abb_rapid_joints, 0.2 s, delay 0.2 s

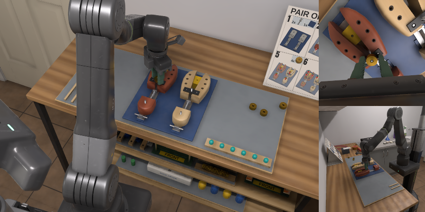R joints -4 35 88 0 57 46, 547 -33 79, 0 0 -100, -67 -74 0, 30. Torso joints 453. Base. Camera -282 -285 993, 60 18 -78, 28 -96 0
MoveAbsJ [-3.8,35.4,87.9,0.0,56.6,45.9], vmax, fine, tool0;
g_MoveTo 30.2;
Set_torso [453.0];
Set_base [0.0,0.0,0.0];

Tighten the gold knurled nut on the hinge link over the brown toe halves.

MoveAbsJ [-3.7,35.5,87.7,0.0,56.8,-5.3], vmax, fine, tool0;
g_MoveTo 29.7;
